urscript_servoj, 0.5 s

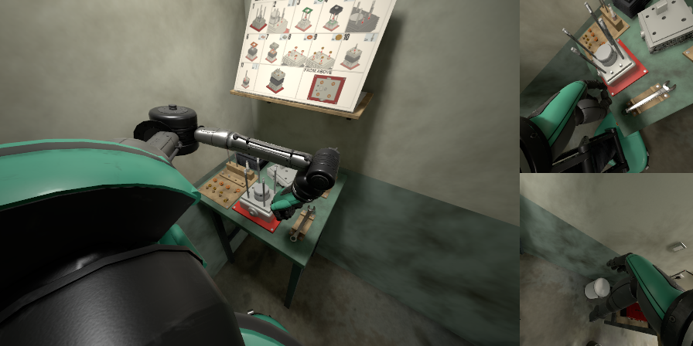R joints -4 78 50 114 84 -98 15, 378 -440 403, 0 0 -100, 100 0 0, 96, tips 15 -12 123, 21 106 124, 4 106 125, -13 107 122, -28 104 102. L joints 80 58 -90 128 74 -106 169, 343 203 125, 4 -27 -96, 15 -95 28, 0, tips 33 -76 97, 29 -110 122, 5 -39 65, -10 -38 59, -22 -37 55. Torso joints 316. Base. Head 45 39. Camera 86 60 553, 51 54 -66, 70 -71 -4
servoj([-0.0696, 1.3641, 0.8658, 1.9921, 1.4694, -1.7057, 0.2631]) # right
rq_move(0) # right
set_thumb([0.015, -0.012, 0.123]) # right
set_index([0.021, 0.106, 0.124]) # right
set_middle([0.004, 0.106, 0.125]) # right
set_ring([-0.013, 0.107, 0.122]) # right
set_little([-0.028, 0.104, 0.102]) # right
servoj([1.4047, 1.0147, -1.5704, 2.2420, 1.2972, -1.8577, 2.9582]) # left
rq_move(255) # left
set_thumb([0.033, -0.076, 0.097]) # left
set_index([0.029, -0.110, 0.122]) # left
set_middle([0.005, -0.039, 0.065]) # left
set_ring([-0.010, -0.038, 0.059]) # left
set_little([-0.022, -0.037, 0.055]) # left
set_torso([0.316])
set_base([0.000, 0.000, 0.0000])
set_head([0.7815, 0.6869])

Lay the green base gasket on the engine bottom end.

servoj([-0.0692, 1.3630, 0.8668, 1.9931, 1.4690, -1.7069, 0.2631]) # right
servoj([1.4047, 1.0152, -1.5704, 2.2433, 1.2970, -1.8577, 2.9589]) # left
rq_move(0) # left
set_thumb([0.016, 0.010, 0.123]) # left
set_index([0.024, -0.106, 0.124]) # left
set_middle([0.006, -0.104, 0.125]) # left
set_ring([-0.010, -0.040, 0.065]) # left
set_little([-0.022, -0.039, 0.059]) # left
set_head([0.7827, 0.6860])
